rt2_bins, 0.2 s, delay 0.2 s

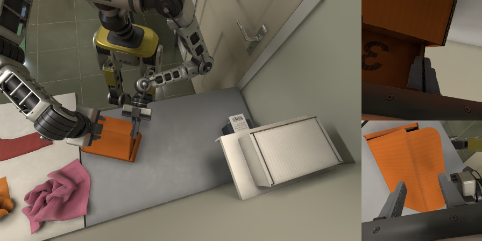R 439 64 192, -26 0 -97, -97 0 26, 54. L 422 165 100, 93 3 -37, -5 100 -4, 2. Base. Camera 563 315 757, -36 4 -93, -19 98 11

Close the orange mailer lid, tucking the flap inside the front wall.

0 128 128 122 128 129 129 130 128 128 128 128 128 128 255 128 128 128
